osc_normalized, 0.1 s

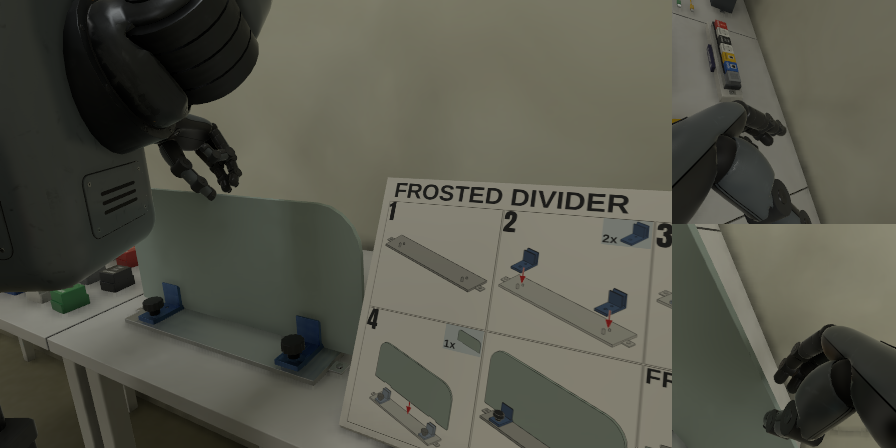R 323 -142 245, -12 -55 -83, 93 -35 10, 30, tips 17 24 124, 26 70 125, 6 70 125, -13 40 66. L 539 126 373, 54 -75 -38, -63 -66 40, 96, tips 17 13 122, 29 -106 123, 6 -107 125, -18 -107 121. Base. Camera -323 -357 363, 96 5 -28, 4 -100 -5

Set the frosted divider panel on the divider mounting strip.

[0.007, 0.003, 0.106, 0.001, -0.001, 0.015, -0.12, 0.000, -0.020, 0.000, 0.001, 0.021, 0.000, 0.000, 0.021, 0.000, 0.000, 0.000, 0.000, 0.000, 0.000, 0.000, 0.000, 0.000, 0.000, -1.00, 0.000, 0.000, 0.000, 0.000, 0.000, 0.000, 0.000, 0.000, 0.000, 0.000, 0.000, 0.000, 0.000, 0.000, 0.000]
